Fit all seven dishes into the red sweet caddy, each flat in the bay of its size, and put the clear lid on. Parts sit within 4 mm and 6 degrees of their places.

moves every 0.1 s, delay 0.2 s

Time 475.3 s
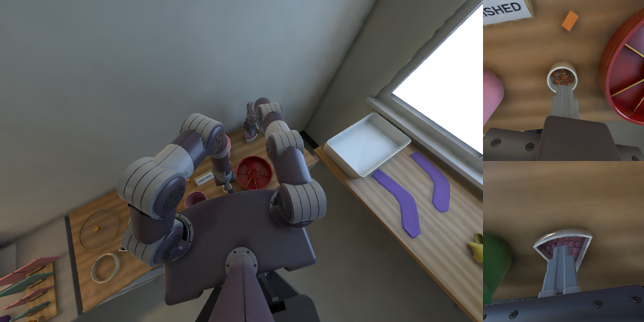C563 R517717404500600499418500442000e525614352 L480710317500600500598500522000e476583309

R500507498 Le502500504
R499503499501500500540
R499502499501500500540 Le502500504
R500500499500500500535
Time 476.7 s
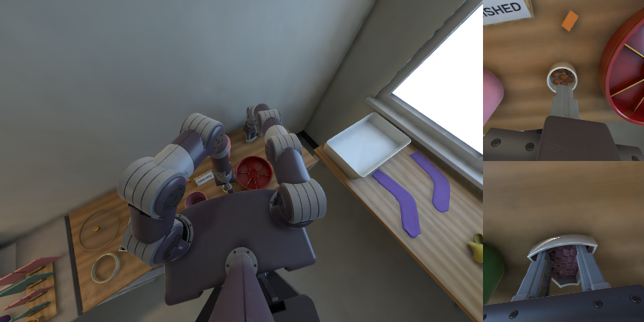C563 R517722404500600500418500442037e525620351 L480710317500600500598500522000e476583309

R507465476500485499500 Le502499504
R512479463499477499500
R516491452499472500500 Le502500504
R518496447499469500500
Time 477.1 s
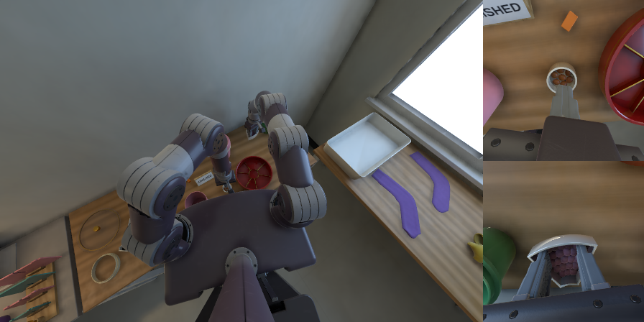C563 R519708399500600501426501433037e526600351 L480710317500600500598500522000e476583309

R518499444500468499500
R518499444500468499500 Le502499504
R518499444499469499500
R518500445499469499500 Le502500504
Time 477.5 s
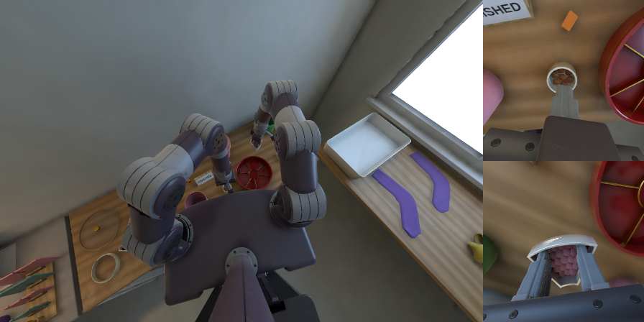C563 R526706378500600501462501407037e529586346 L480710317500600500598500522000e475583309

R517500447499469499500
R515500453499472500500e510494500 Le501500500
R511501466499479500500e508498503
R507502480500487499500e504502502 Le502499504
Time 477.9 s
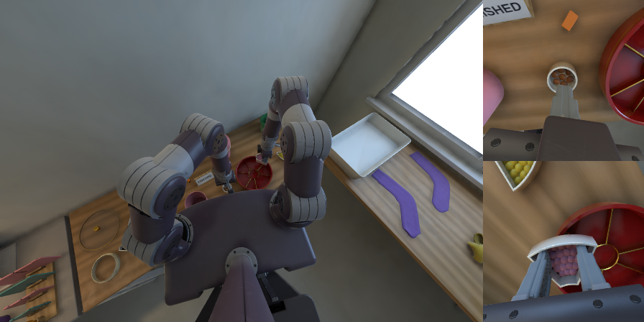C563 R533706354500600501509501400037e533580342 L480710317500600500598500522000e475583309

R503506490500494499500
R500509495 Le502499504
hold
R499501499
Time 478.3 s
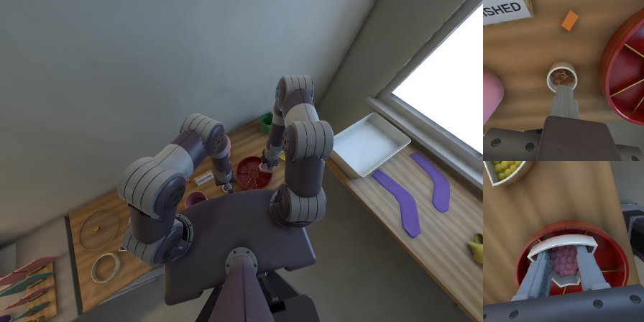C563 R537708344500600501531501405037e536581343 L480710317500600500598500522000e475583309

hold
hold
R499501500e500500499 L498505498e503505508
R499504500e500505501 L497512497e504512511
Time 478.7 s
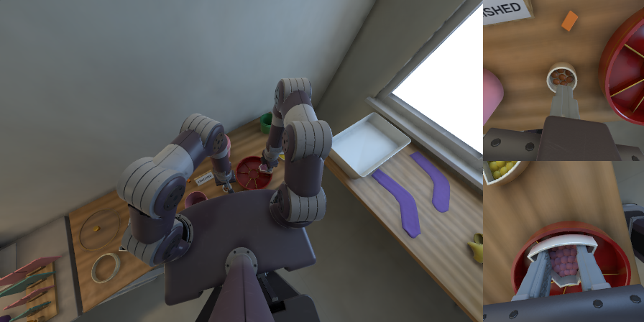C563 R537710344500600500531500405037e536582344 L480710317500600500598500522000e475583309

R499508500e499509504 L498519498e503519509
R499511500 L499523499e504522508
R499512499 L499521499
R500512499500500500500 L499515499
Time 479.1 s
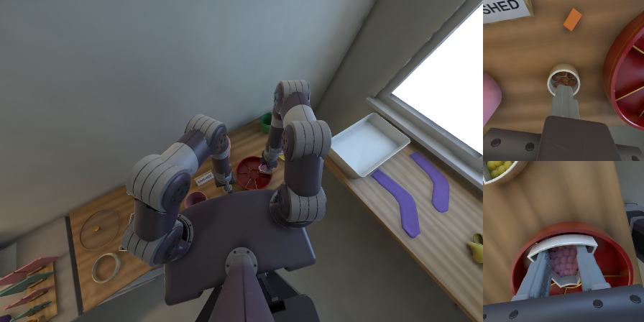C563 R537712345500600500531500405037e536585344 L479715317500600500598500522000e477588313

R500511498 L499509499
R499509499 L499505498501500500525
R499506499 L500502499
R500505499 L500501499500500500500
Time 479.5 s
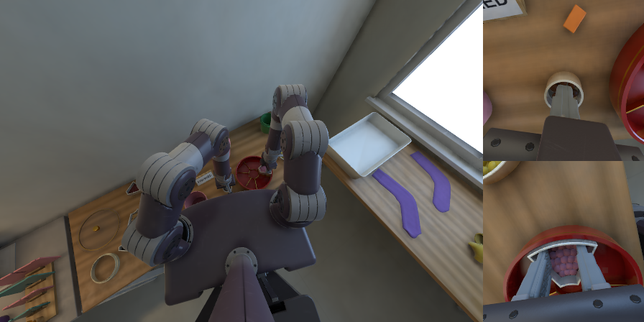C563 R537716345500600500531500405037e536590346 L479721316500600500598500522000e478594315

hold
R499500499
hold
hold
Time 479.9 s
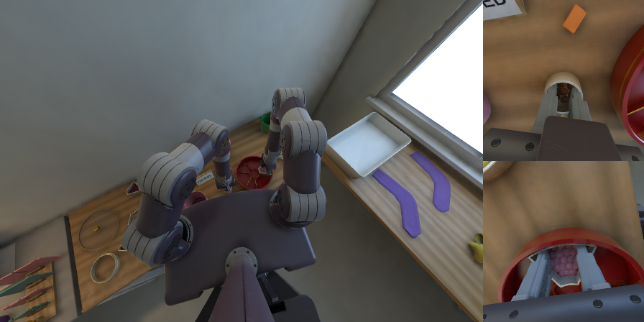C563 R537720345500600500531500405037e536593346 L479722316500600500598500522019e478594315

R500499499
hold
R500499499500500500490
R500499499500500500490
R500499499500500500496
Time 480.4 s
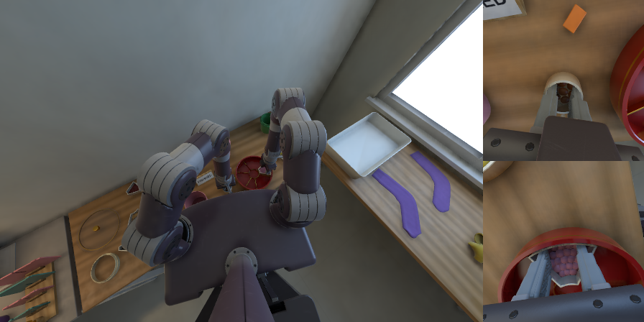C563 R537720345500600500531500405036e536593346 L479722317500600500598500522020e478594315

hold
R499498500500500500477
R499492500 L499494499
R501484500500501499500 L500485499
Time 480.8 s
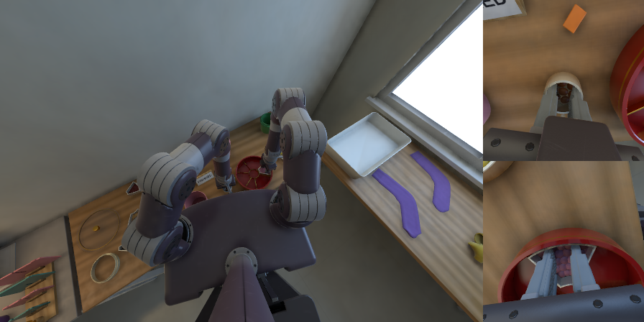C563 R537720345500600500531500405008e536593346 L479722317500600500598500522020e478594315

R506473503500506499500 L504470501
R511467508500512500500 L509460504
R518476513500517500500 L518468509
R523490516500521500500 L526483514
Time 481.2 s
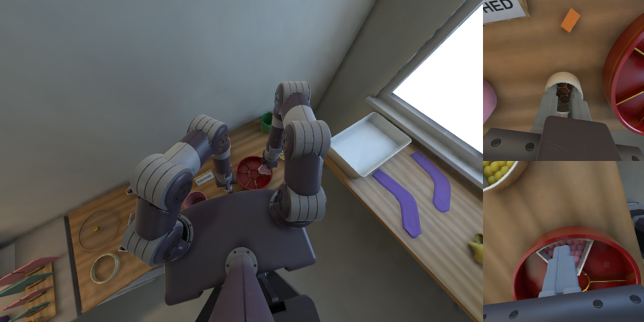C563 R539711346501600500525500403000e537586344 L481713317500600500598500522020e478588313

R526497519500523501500 L531491518499500500500
R530499523500526500500 L539495522
R534499524500528499500 L545497525
R535499524500530499500 L548498526
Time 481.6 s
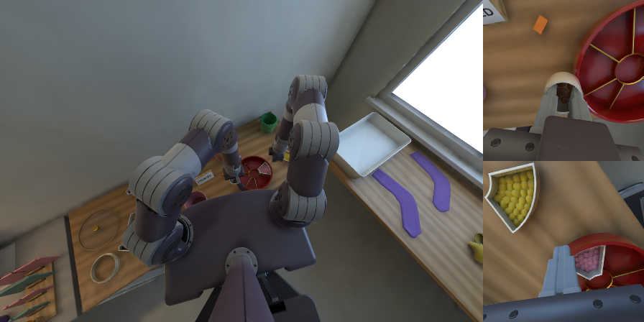C563 R549707354500600500493500400000e545580343 L492706324500600500598500522020e481580310

R536499525500531499500 L548498526
R530498521500526500500 L540499522
R519499513500518500500 L527500515
R509501507501510499500 L513503507
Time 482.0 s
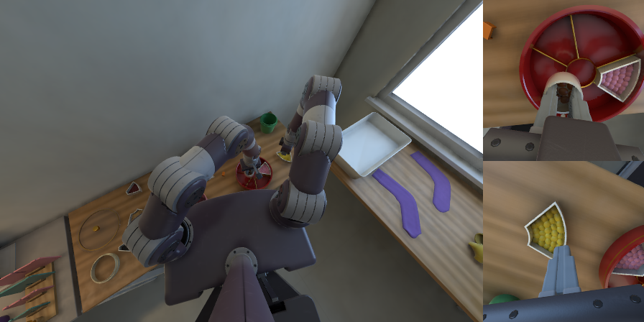C563 R564707365500600499450499413000e556582345 L513706335499600499598501522020e490586310

R502504502 L503507502
R499503499 L499507499
R499501499
R500500499500500500500
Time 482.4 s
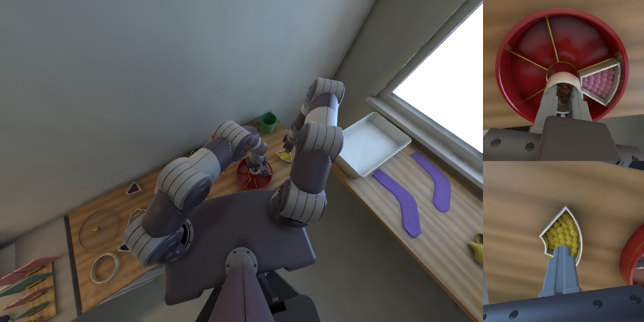C563 R568708368500600500439500420000e559585345 L518708338500600499598501522020e493591310

L500499499
hold
R499502499 L499500499
R500508499 L498503498
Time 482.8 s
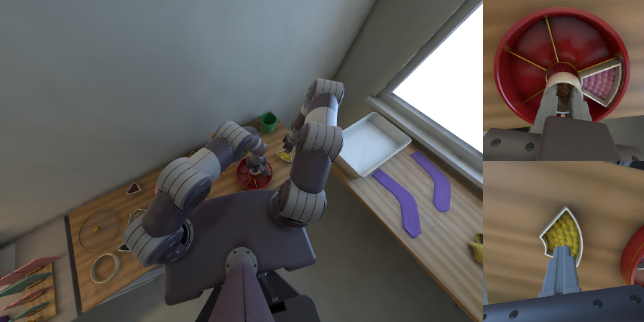C563 R568709368500600500440500420000e560585345 L518709338500600500598500522020e493592310

R501516499501499500500 L498507497
R500522499 L499511498
R499521499 L499513499
R499517499 L499514499
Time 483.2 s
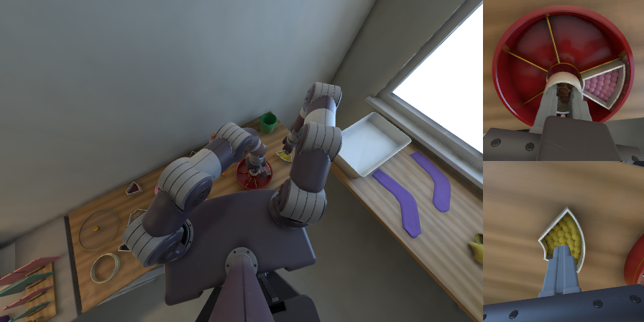C563 R568714368500600500440500420000e560589346 L518711338500600500598500522020e494593310

R499511498 L499513499
R500506498500500500540 L499511499
R500503499500500500540 L499508499
R499502500500500500535 L500505499
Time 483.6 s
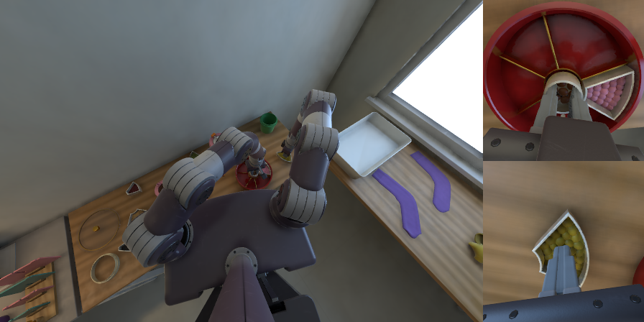C563 R568721368500600500440500420000e561597347 L517717338500600500598500522020e494599311

R499500499 L500503499
L499502499
hold
hold
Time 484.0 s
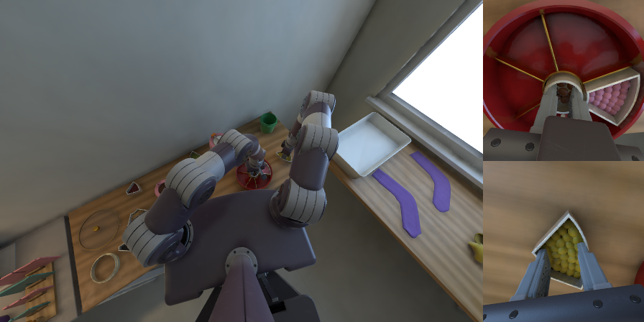C563 R568722368500600500440500420040e561598348 L518720338500600500598500522020e494602312

L499500499500500500490
L499500499500500500490
hold
L500499499500500500503
R499499499 L500497499500500500490
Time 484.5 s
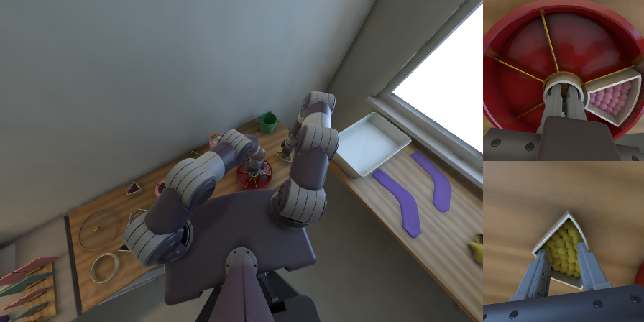C563 R568722368500600500440500420040e561598348 L517720338500600500598500522010e494602312

R499493499 L500491499
R498483498500499500500 L497482498501500500500
R496467495500496500500 L490471496501501500500
R490459488500490500500 L479467493
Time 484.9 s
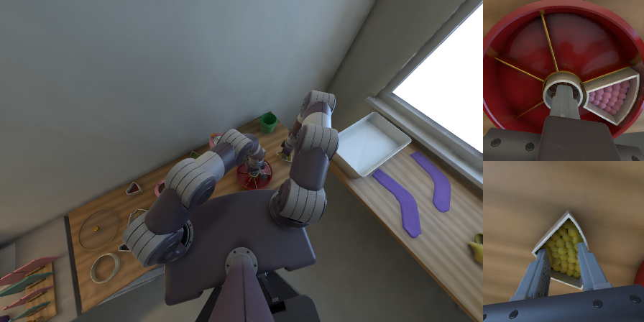C563 R568721368500600500440500420040e561597347 L518719338500600500598500522000e494601311

R479466478500478499500 L462477490500502500500
R469481467500467499500 L448490489500503500500
R461492459500461500500 L440497492499504501500
R457498454499458500500e472492498 L438499495499504501500
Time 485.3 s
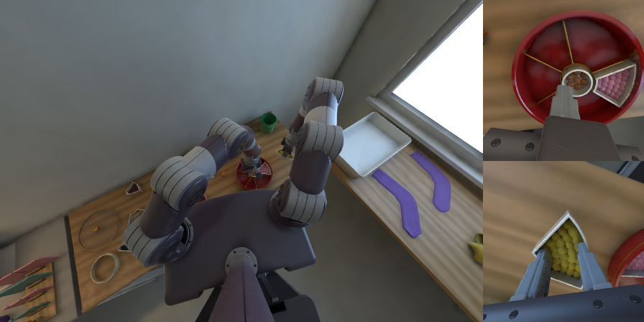C563 R563707363500600500455500411040e557582345 L508708336500600501598499520000e489588311

R455500452499456500500e466497499 L438500499500504501500
R456500452500457499500e461501500 L439500504500503501500e458498510
R458499455500458500500 L440500509500503501500
R463499460499462500500 L441500514500504501500
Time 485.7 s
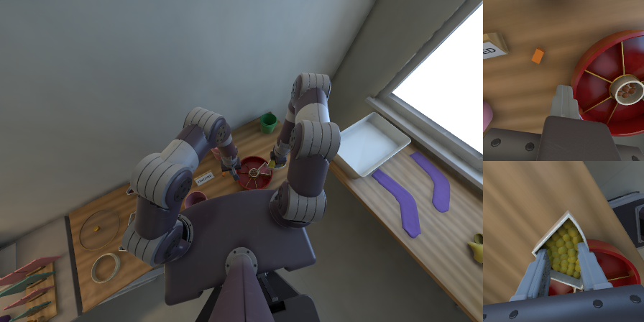C563 R546706345500600500515500401040e545579343 L483708334500600500599500515000e474583316

R474500471499471501500 L442500520500504501500
R485503482499482501500 L444500525500504501500
R493506492500492501500 L446499530500504501500
R498508497 L449499534501503501500
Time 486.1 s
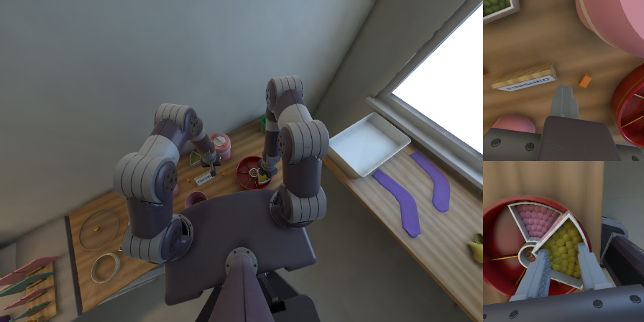C563 R531706329501600500564500423040e528580342 L459708341501600500600499509000e456583320

R500505498 L452499537501503501500
R500501499500500500500 L458499535501504501500
L470499527
L483500517
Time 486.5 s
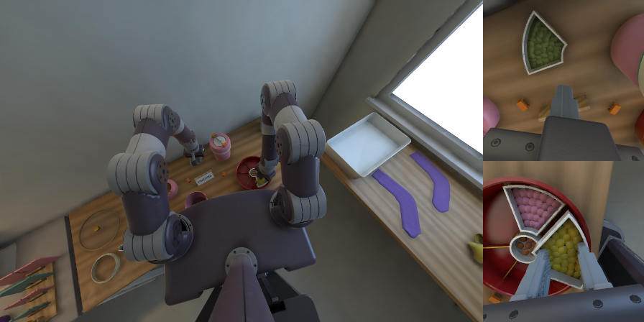C563 R530709327500600500569500428040e526584342 L440708353501600500600499505000e440588324

L492502507500501501500
L498504502
L500504499
hold
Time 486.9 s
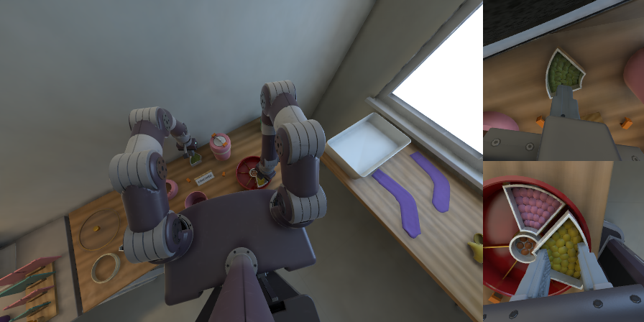C563 R530709327500600500569500428040e526584342 L429708363500600500600500502000e435592325

hold
L500500499
R501502499 L501505500500499500500
R501505500 L502512501500498499500
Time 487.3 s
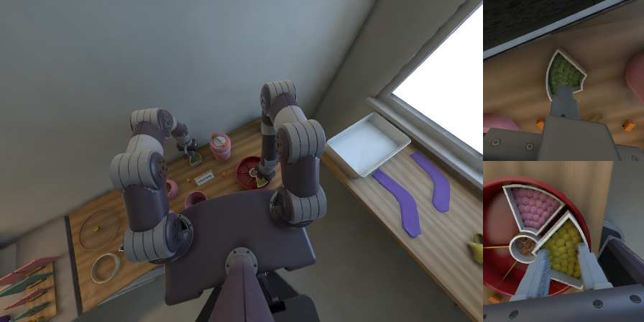C563 R530709327500600500569500428040e526584342 L429710363500600500600500501000e435593325

R501508500 L502519500
R500511500 L501523500
R500514499 L500521500
R500514499 L500516499
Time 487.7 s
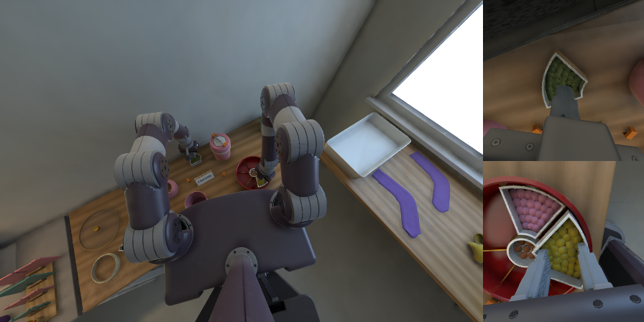C563 R530712327500600500569500428040e526586343 L429715364501600499600499503000e434598327

R500512498 L500510499
R500509498 L500505499501500500540
R500507499 L500502499501500500540
R500505499 L500501499500500500540
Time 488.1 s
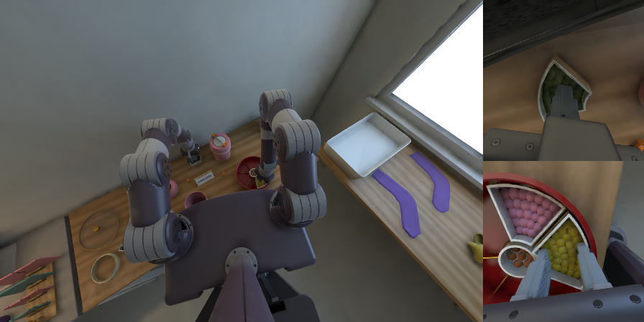C563 R530718327500600500569500428039e526593344 L430723364501600500600499503000e434605327

R500502499 L500500499500500500511
R500501499
hold
hold
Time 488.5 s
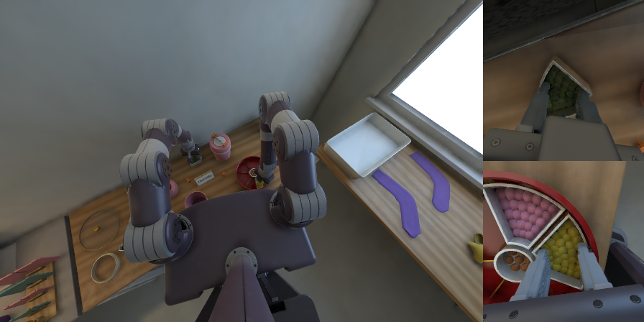C563 R530720327500600500569500428040e526596345 L430723364501600500600499503039e434606327

R500501499499499501490
R500501499499500501490
R500501499499500500490
R500499500500500500496
hold
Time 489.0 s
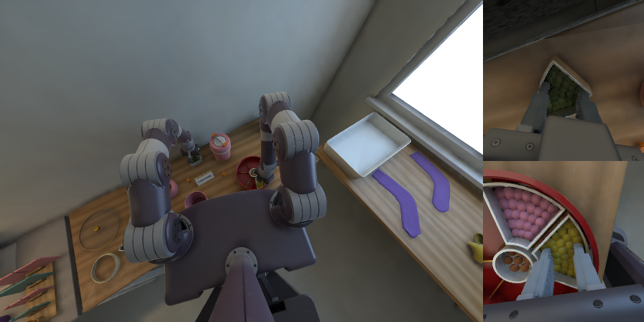C563 R530721327500600500570500428030e526596345 L429723364500600500600500503039e434606327

R500499499
R500495499500500500474 L500496499
R500489499 L500490499500500501500
R505478500500502500500 L502476497500499501500
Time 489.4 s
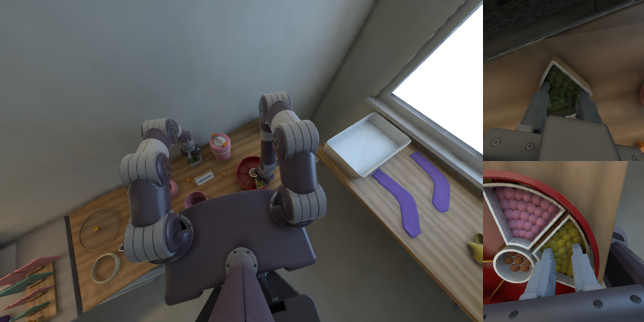C563 R530720327500600500570500428021e526596345 L430723364500600500600500503039e434606327

R513464500500506500500 L505461494
R527464502500512500540 L514459487500497500500
R543477505499519500540 L527472476500494500500
R555489508499523500540 L539485469500493500500
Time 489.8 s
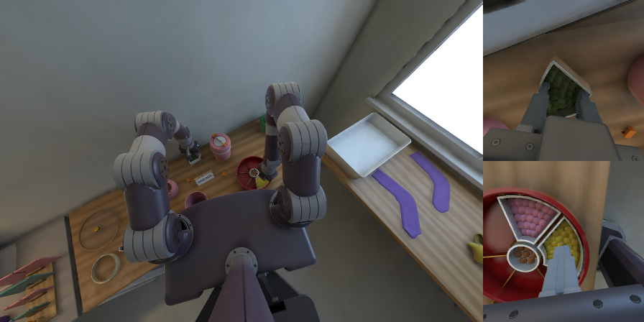C563 R534709327500600500565500424000e530586343 L431712362500600501600500504039e436596326

R561496509500524500540 L548495466499492500500
R560499508500524499540 L552499466499491500500
R557500507500524499525 L554500467499491499500
R546499506500520499500 L556499470500491499500
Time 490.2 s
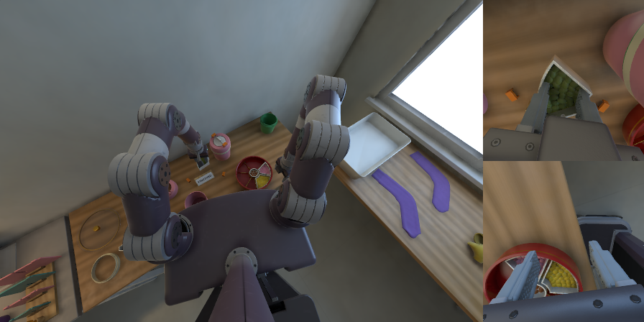C563 R557705331499600500537500407080e556578339 L448706349499600500599501515039e445585322

R531499504500515499500 L558499473500491499500
R516499502500509499500 L559500478500491499500
L560500481499490499500
R501499500 L559499485499491499500
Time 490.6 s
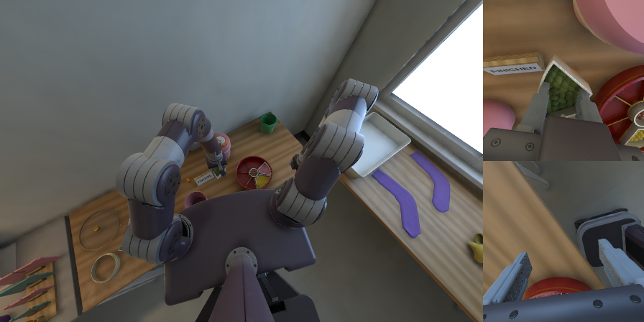C563 R573705333499600500511500401094e572578334 L472706337499600500596501529039e463582318

L558499488500492499500
L548500492500493499500
R499499499 L533502495500495499500
L518505498500497498500
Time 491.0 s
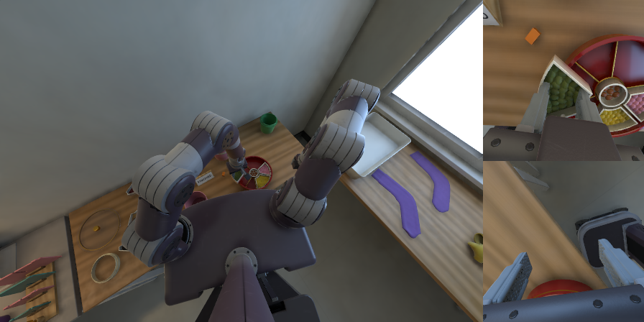C563 R574705333499600500510500400094e573578333 L496706331499600500591501541039e481583311

L506508498
L501507499
hold
L500500499
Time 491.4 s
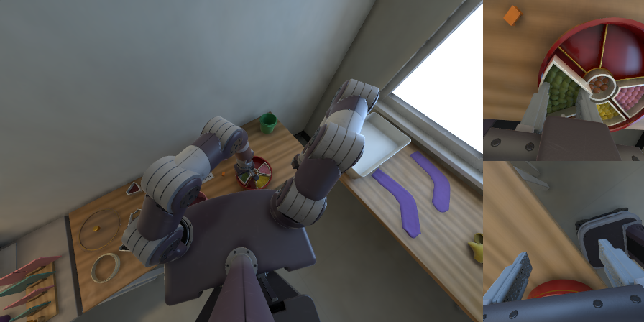C563 R574705334499600500510500400094e573578333 L503709331500600500590500544039e487586310

hold
hold
hold
L499501500
L499504500
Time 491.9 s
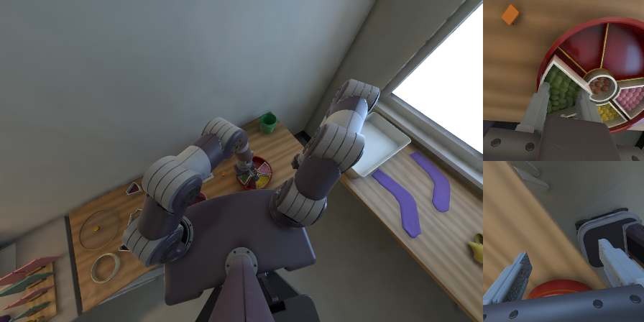C563 R574705334499600500510500400094e573578333 L503710331500600500590500544039e487587310

L499508500
L499512500
L499514499
L499513499501500500500
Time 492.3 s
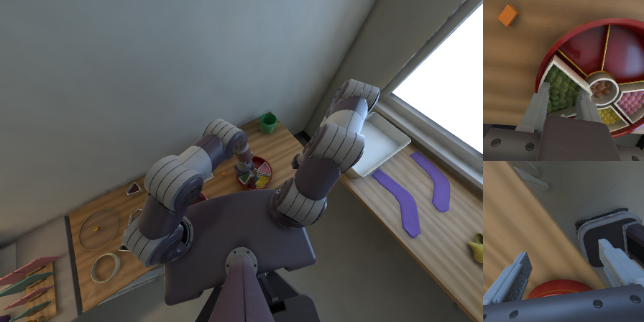C563 R574705334499600500510500400094e573578333 L503713331500600500590500544039e487590311

L500511499
L500509498
L499506499
L499504499
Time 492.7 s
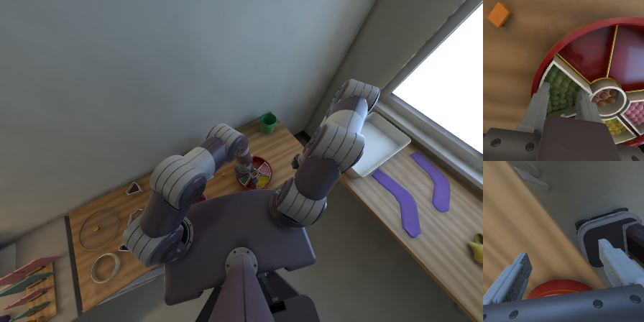C563 R574705333499600500510500400094e573578333 L503719331500600500590500544039e488595311

L499502500
L500501499
hold
hold
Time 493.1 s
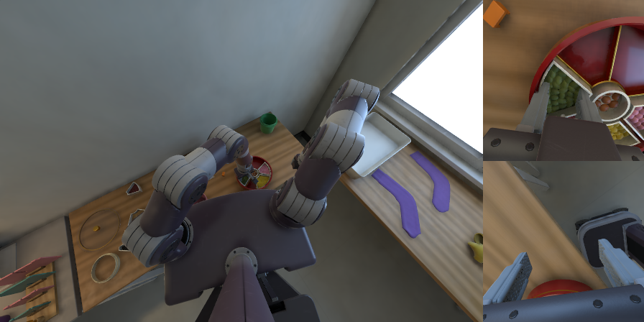C563 R574705333499600500510500400094e573578333 L503721331500600500590500544039e488597312

hold
L499499499500500500490
L499499499500500500490
L499500499500500500490
L499500499500500500496
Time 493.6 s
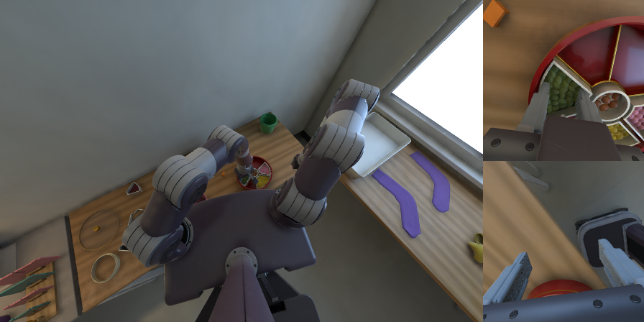C563 R574705333499600500510500400094e573578333 L503721331500600501590500544034e488598312

hold
hold
L500495499500500500474
L500488499
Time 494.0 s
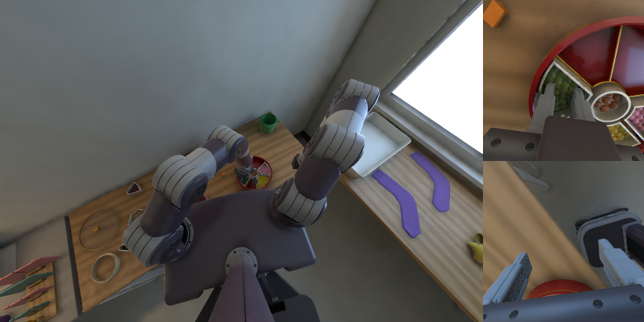C563 R574705333499600500510500400094e573578333 L503721331500600500590500544025e488598312

L495476497500501500500
L488460494499503500500
L476452489499507500500
L460451483500511500500
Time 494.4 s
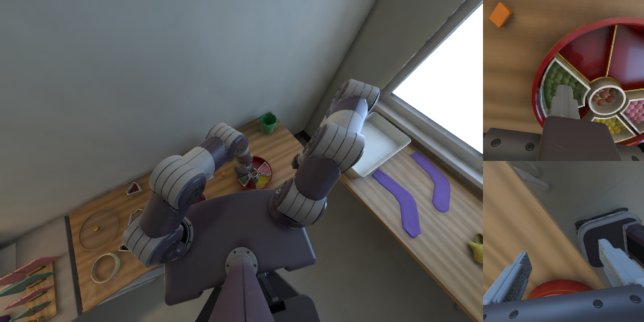C563 R574705333499600500510500400094e573578333 L502716331500600500590500544000e487593311

L446463478500514500500
L439480476500516501500
L437493475499516501500
L437498474499516501500
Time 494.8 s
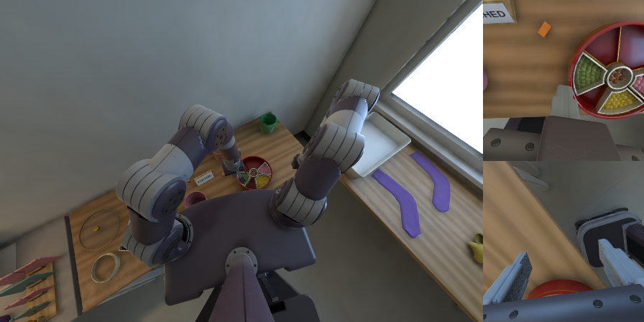C563 R574705334499600500510500400094e573578333 L487697325501600501595499530000e476572307

Re500500499 L437500474500516501500e457495510
L436501472499517501500
L435500473499517501500
L436500473500516501500
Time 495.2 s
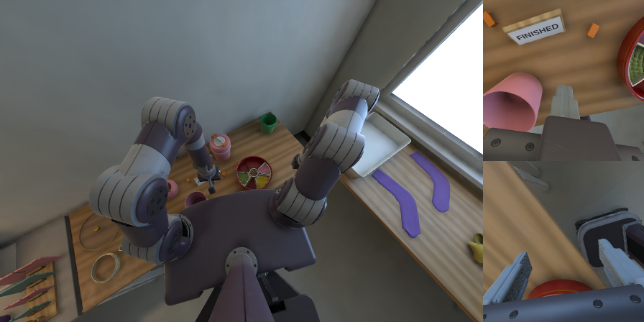C563 R574706334499600500510500400094e573578333 L461695315500600500600500506000e458568309

L436500472500516501500
L437500473500516502500
L437500472500517502500
L437500473500517502500
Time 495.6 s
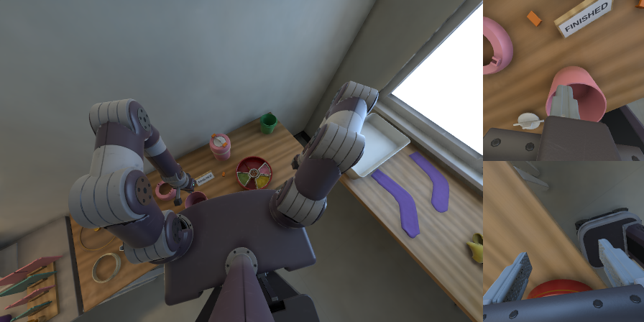C563 R574706334499600500510500400094e574579333 L434696304501600500598499482000e432569307

L437500473499516501500
L437499473499516501500
L438499474500516502500
L438499475500516501500
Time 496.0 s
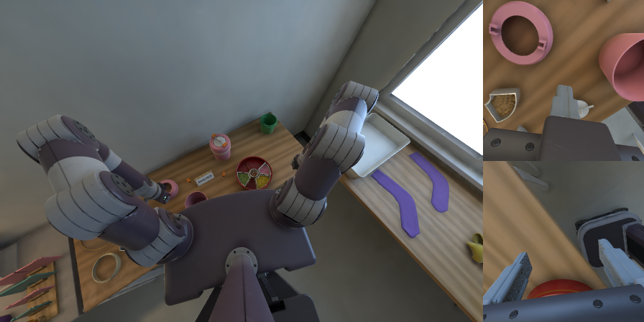C563 R575706334499600500510500400094e574579333 L407696294501600500591499458000e406569293

L440503475500516501500
L442509476500516501500
L452518480500513501500
L468529485500509501500
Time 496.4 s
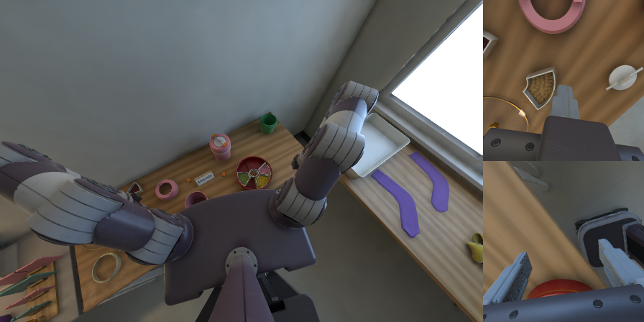C563 R575706334499600500510500400094e574579333 L381697284500600500578500438000e390570279

L483529491500505501500
L494520496
L499510499
L501504499
